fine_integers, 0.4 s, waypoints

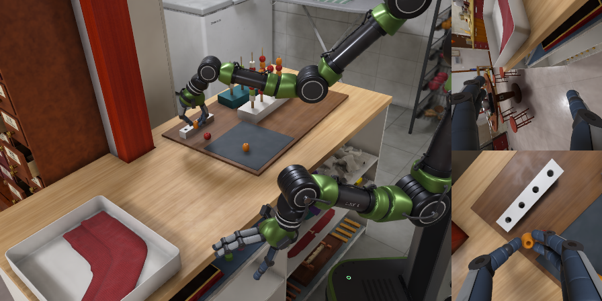R 741 -336 88, 2 -20 -98, -99 -17 1, 15, tips 0 -16 145, 12 16 146, -12 16 147. L 593 353 102, 78 20 -60, -58 -15 -80, 126, tips 0 75 145, 12 -74 147, -12 -74 147. Base. Camera 581 1011 861, 3 -83 -56, -100 0 -6
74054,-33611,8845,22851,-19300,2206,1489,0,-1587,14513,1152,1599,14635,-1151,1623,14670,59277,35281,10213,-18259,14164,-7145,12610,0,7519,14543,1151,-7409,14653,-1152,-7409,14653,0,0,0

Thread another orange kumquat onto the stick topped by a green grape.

68991,-41740,14387,22822,-19283,2137,10,0,-940,14314,1151,1155,14484,-1152,1065,14504,59263,35262,10229,-18259,14162,-7142,12610,0,7519,14543,1152,-7410,14652,-1151,-7410,14652,-6,3,0
